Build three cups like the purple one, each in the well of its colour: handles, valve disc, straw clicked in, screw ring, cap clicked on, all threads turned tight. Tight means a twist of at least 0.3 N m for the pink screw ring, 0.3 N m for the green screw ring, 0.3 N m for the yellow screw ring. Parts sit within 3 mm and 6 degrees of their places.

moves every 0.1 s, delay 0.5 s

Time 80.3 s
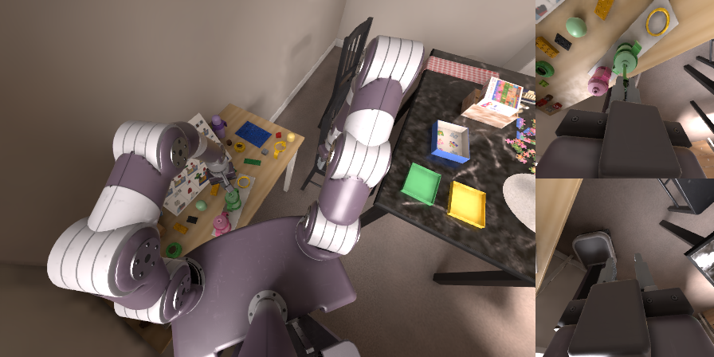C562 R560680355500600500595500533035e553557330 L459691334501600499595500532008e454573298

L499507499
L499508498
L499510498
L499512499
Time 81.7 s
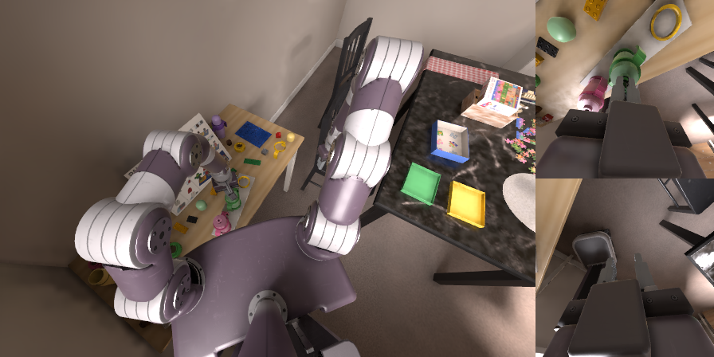C562 R560680356500600500595500533035e552557331 L459703335501600500595499532008e454584304

hold
hold
hold
L499488499
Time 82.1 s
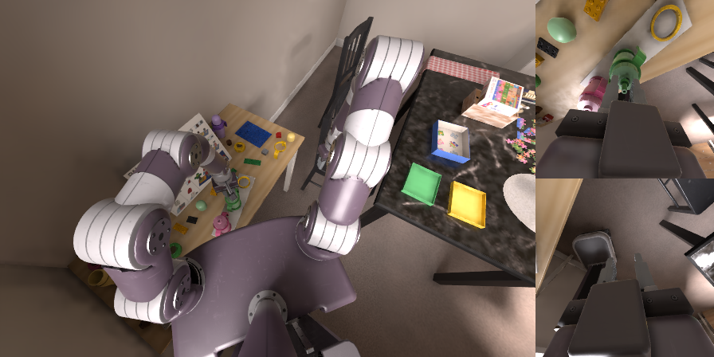C562 R561680355500600500595500533035e553557330 L459702334501600500595499532024e455583303

L497477499500499500500
L489476499500497500500
L479483497500494500506
L465491497500489500500
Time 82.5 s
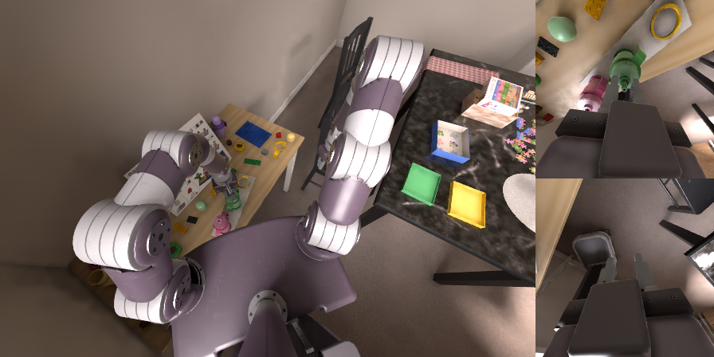C562 R560680355500600500595500533035e553557330 L459702334501600500595499532024e455583303

L453498497500486500500
L446502494500484500500
L443504490500482501500
L442504486499481501500
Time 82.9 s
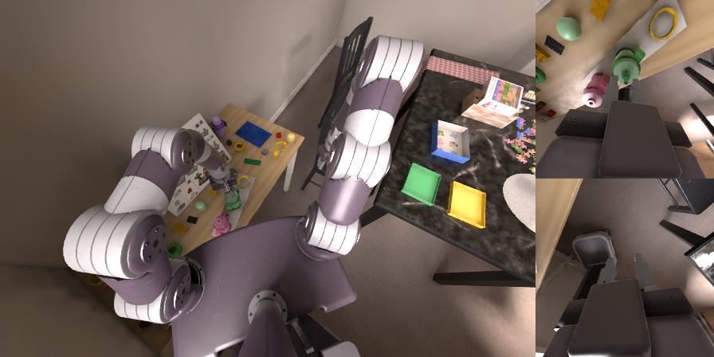C562 R560680355500600500595500533035e553557330 L455694334501600500593499536025e451576300

L442504483499481501500
L442504480500481501500
L443504477500482501500
L445504474500482501500
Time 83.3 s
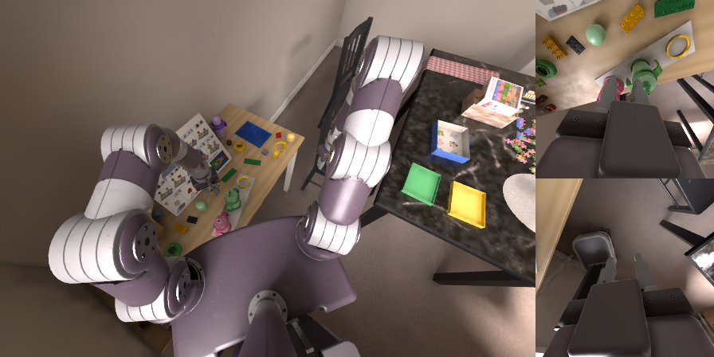C562 R561680355500600500595500533035e553557330 L433694332501600500582499556030e438576298

L447504471500481502500
L448504468499481502500
L450504466499481501500
L454504465500482501500
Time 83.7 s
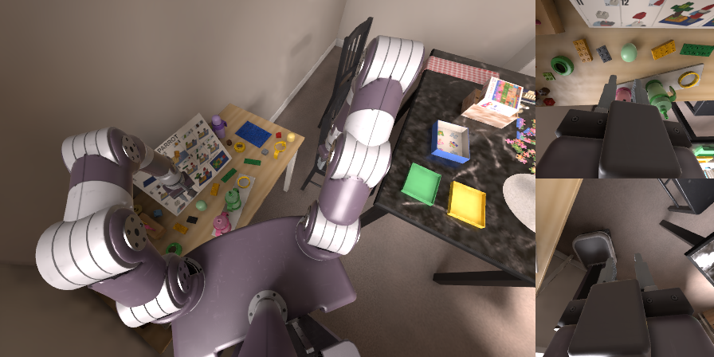C562 R561680355500600500595500533035e553557330 L412695325502600500566499575030e422577295

L458504466500484501500
L467503472499487501500
L477502479499490501500
L488501488
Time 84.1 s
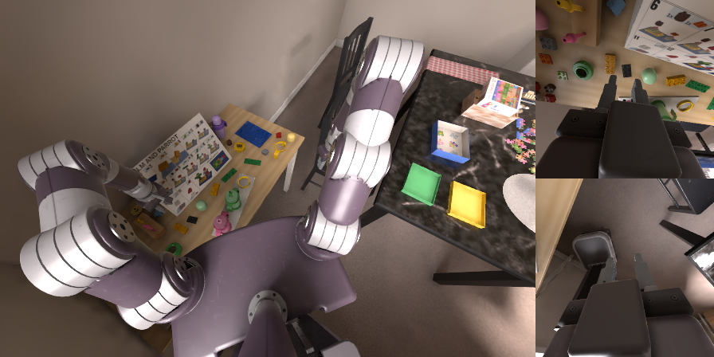C562 R561680355500600500595500533035e553557330 L387698311501600500540499592030e408579287

hold
hold
hold
hold
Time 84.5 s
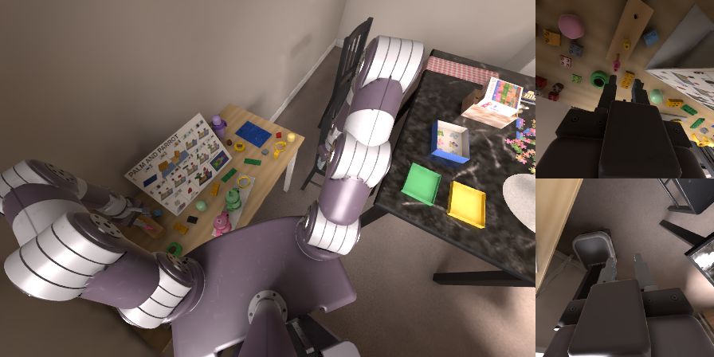C562 R561680355500600500595500533035e554557330 L374699301501600500523499597030e399581280

Re500499500 L500509499e501509501
L501518500500499501500
L501522500
L501520499
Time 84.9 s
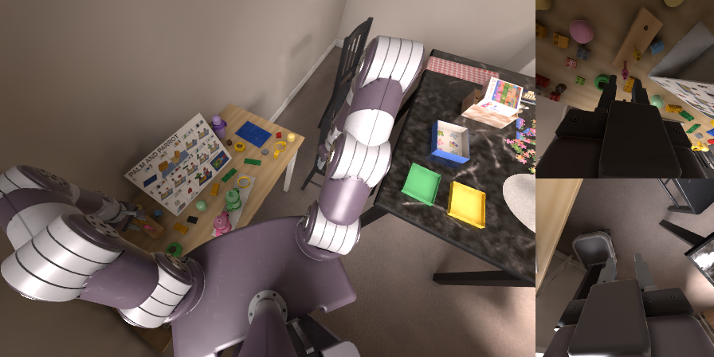C562 R561680355500600500595500533035e553557330 L372699299500600500521500598030e399581279

L500512499
hold
hold
L501499499500500500470
